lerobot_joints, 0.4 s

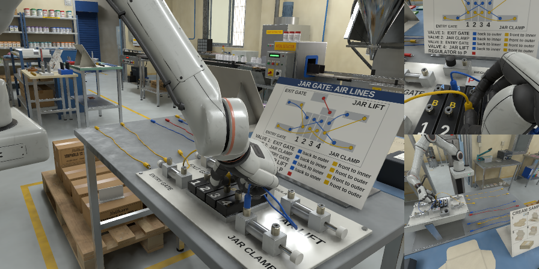R joints 63 50 93 45 68 -102, 489 -381 66, 13 58 -81, 97 -23 -1, 0, tips 24 52 155, 26 79 158, 9 64 89, -15 62 79, -31 59 72. Torso joints 581. Base. Camera -2 -849 390, 63 72 -29, 76 -65 2
{"j1.pos": 63.1, "j2.pos": 50.0, "j3.pos": 92.6, "j4.pos": 45.1, "j5.pos": 68.1, "j6.pos": -101.9, "grip.pos": 0, "thumb_x.pos": 23.8, "thumb_y.pos": 52.1, "thumb_z.pos": 155.4, "index_x.pos": 25.9, "index_y.pos": 78.9, "index_z.pos": 157.7, "middle_x.pos": 9.4, "middle_y.pos": 64.1, "middle_z.pos": 89.1, "ring_x.pos": -14.6, "ring_y.pos": 61.6, "ring_z.pos": 79.2, "little_x.pos": -31.5, "little_y.pos": 59.4, "little_z.pos": 71.8, "t1.pos": 581.2, "forward.pos": 0.0, "left.pos": 0.0, "turn_left.pos": 0.0}

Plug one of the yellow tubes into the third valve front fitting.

{"j1.pos": 63.2, "j2.pos": 49.8, "j3.pos": 92.3, "j4.pos": 44.9, "j5.pos": 68.5, "j6.pos": -101.6, "grip.pos": 0, "thumb_x.pos": 27.7, "thumb_y.pos": 77.1, "thumb_z.pos": 141.5, "index_x.pos": 30.9, "index_y.pos": 54.5, "index_z.pos": 142.6, "middle_x.pos": 9.4, "middle_y.pos": 64.0, "middle_z.pos": 88.4, "ring_x.pos": -14.8, "ring_y.pos": 61.8, "ring_z.pos": 79.0, "little_x.pos": -30.8, "little_y.pos": 59.3, "little_z.pos": 71.8, "t1.pos": 581.8, "forward.pos": -0.2, "left.pos": -0.1, "turn_left.pos": 0.0}
